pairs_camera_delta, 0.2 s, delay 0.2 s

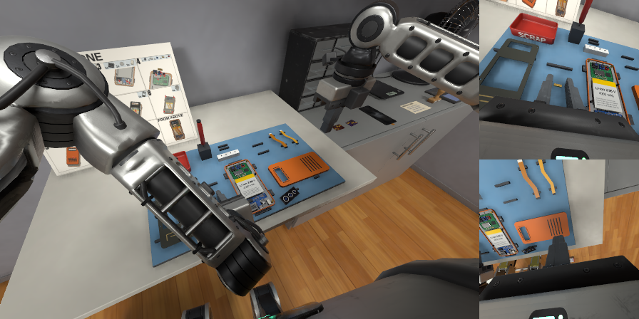R 223 -83 442, 0 68 74, 91 -30 27, 0. L -67 96 427, -34 -20 92, 91 -30 28, 25. Base. Head -15 47. Camera 410, 0 -68 -74

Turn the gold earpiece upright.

R: position x=+0 y=+0 z=+0 grip=+1 | L: position x=-1 y=+4 z=+5 rotation rx=-0.1 ry=+0.0 rz=+0.0 | base forward=+0 left=+0 turn_left=+0.0 | head pan=-0.1 tilt=+0.0
